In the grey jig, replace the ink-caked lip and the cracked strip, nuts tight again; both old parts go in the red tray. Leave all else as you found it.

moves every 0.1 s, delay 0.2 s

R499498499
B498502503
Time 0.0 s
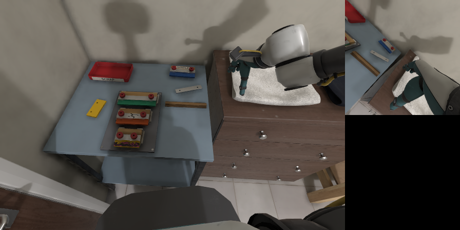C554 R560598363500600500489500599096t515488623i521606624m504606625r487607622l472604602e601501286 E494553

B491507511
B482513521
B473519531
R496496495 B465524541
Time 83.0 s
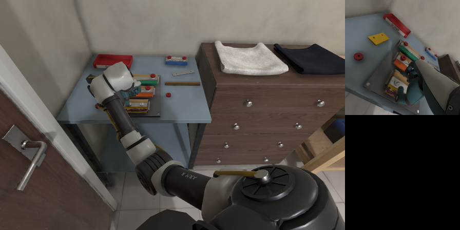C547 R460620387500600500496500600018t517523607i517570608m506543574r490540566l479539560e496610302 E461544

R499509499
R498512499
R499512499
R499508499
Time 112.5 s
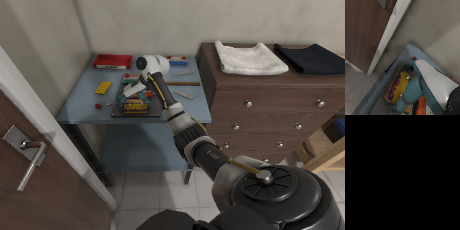C547 R465628383498600497401497488096t515483620i521609622m504609624r488611619l471608600e522604322 E461544

Rt500497498i500493500r500494501l500493504
Rt500497498i500498500m500499500r500493500l500496502
Rt500506502i500497501l500497501
Rt500509503
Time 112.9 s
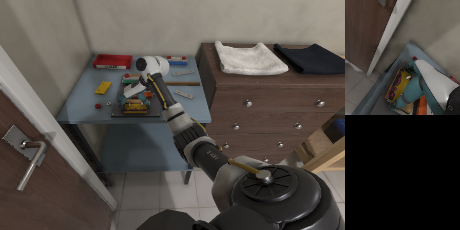C547 R465628384498600498401497488096t515485621i521599625m504599625r488598622l472597606e522604322 E461544

hold
Rt500507502
Rm500499500r500497501
hold
hold
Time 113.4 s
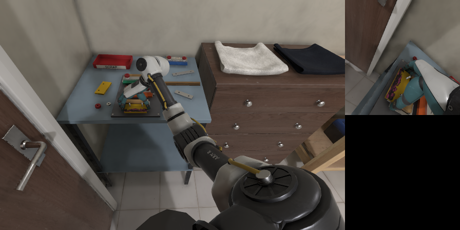C547 R465628384498600498401497488096t515486622i521599625m504600625r488597621l472595607e522604322 E461544

R500498498r500499500
hold
R500497499
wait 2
R500496498
hold
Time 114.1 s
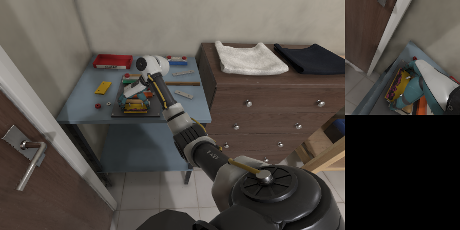C547 R465628384498600497401498488096t515487622i521600625m504600625r488597621l472595607e522604322 E461544

R500496499
hold
hold
R500497498
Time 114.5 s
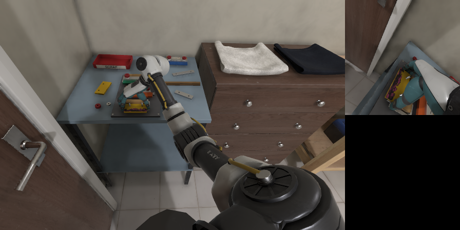C547 R465628384498600497401498488096t515487622i521600625m504600625r488597621l472595607e522604322 E461544

R500496498
hold
R499496499
Rt499506502m500499501
